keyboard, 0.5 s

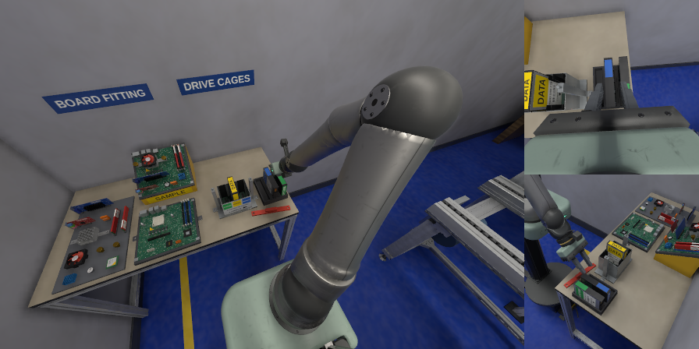R 67 579 551, -23 78 58, 93 0 36, 32. Camera 783, 0 75 67, 100 0 0

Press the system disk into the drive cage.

> d31 f59 w7 i17 j6
